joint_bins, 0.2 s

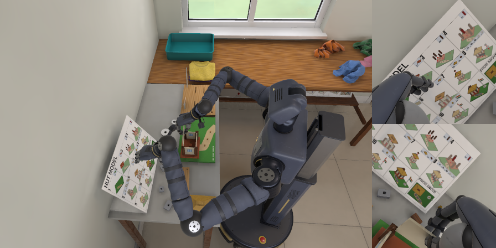R joints 91 29 -84 115 56 -81 69, 514 -13 165, 6 1 -100, 95 31 6, 0, tips 15 39 125, 24 55 125, 7 54 126, -10 42 56, -22 42 51. L joints 76 47 -48 105 59 -98 44, 574 243 243, 0 0 -100, -100 0 0, 96, tips 15 12 123, 21 -106 124, 4 -106 125, -13 -107 122, -28 -104 102. Torso joints 573. Base. Camera 201 717 1187, 24 -59 -77, -94 -33 -4

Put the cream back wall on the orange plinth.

127 128 127 128 126 129 129 0 128 128 128 128 128 128 128 128 128 128 128 128 128 128 128 128 128 128 128 128 128 128 255 128 128 128 128 128 128 128 128 128 128 128 128 128 128 128 128 128 128 128
